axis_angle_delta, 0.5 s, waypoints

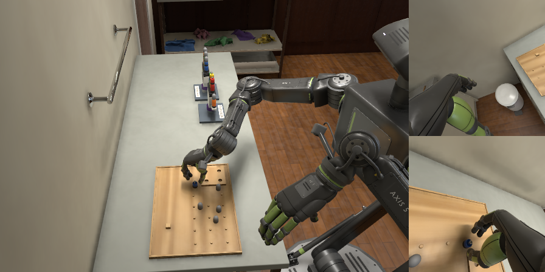R 544 -252 52, 0 -1 -100, 68 -73 1, 31, tips 15 24 124, 24 70 126, 7 70 125, -10 40 66, -21 39 59. L 456 224 335, 0 0 -100, -100 0 0, 96, tips 15 12 123, 21 -106 124, 4 -106 125, -13 -107 122, -28 -104 102. Base. Camera 758 646 949, -21 -76 -61, -96 28 -1

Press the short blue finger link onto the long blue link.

right position: 0.0 0.0 -2.4; rotation: 0.40 0.91 -0.10 0.3; gripper: 3.1; thumb: 0.0 0.1 0.0; index: 0.0 0.0 0.0; middle: 0.0 0.0 0.0; ring: 0.0 0.0 0.0; little: 0.0 0.1 -0.1
left position: 0.0 0.0 0.0; rotation: 0.85 -0.53 0.02 0.1
base: 0.0 0.0 0.0
